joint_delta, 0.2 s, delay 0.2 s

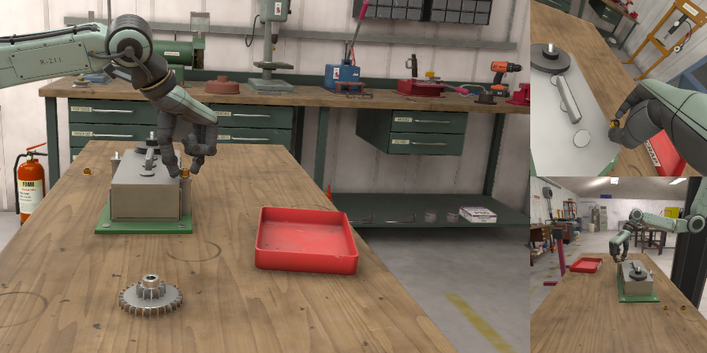R joints 73 7 95 21 -72 -35, 314 -473 104, 0 1 -100, 77 -63 -1, 12, tips 19 34 148, 20 79 150, 8 53 89, -14 48 79. Torso joints 833. Base. Camera -639 -775 364, 95 15 -26, 17 -98 6

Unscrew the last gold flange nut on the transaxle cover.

R426464544287554855501t500500500i499500500m500500500r500500500 B500500500
